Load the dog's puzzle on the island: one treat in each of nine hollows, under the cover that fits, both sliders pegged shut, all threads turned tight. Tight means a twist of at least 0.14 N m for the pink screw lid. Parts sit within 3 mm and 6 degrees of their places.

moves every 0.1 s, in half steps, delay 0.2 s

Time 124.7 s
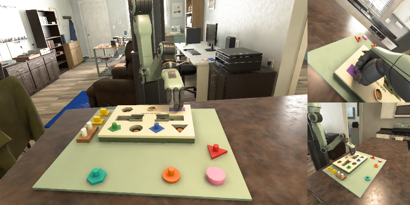C524 R520590441500600500508500400010t520540649i531568650m508569650r486552567e485581537

R500496500i500501500m500501500
R499476498t500497500i500503500m500504500
R503456489500498500500t500494500i500509500m500509500r500498503
R516456459t500491500i500512500m500512500r500497507
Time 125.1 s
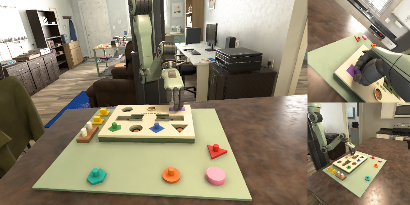C524 R520588441500600500508500400013t520538649i531570650m508571650r486552567e485581535

R527468425t500491500i500511500m500510500r500497508
R533484403t500495500r500498508
R534494398t500499500
R534498398r500500503
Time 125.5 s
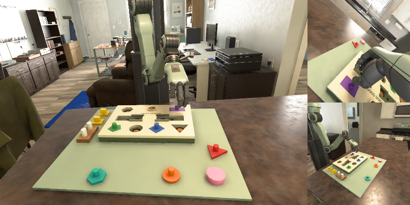C524 R524581430500600500508500400034t520529649i531582650m508582650r487549575e490579523

R534498398r500500502
R534500398
R536500397r500500501
R536500397
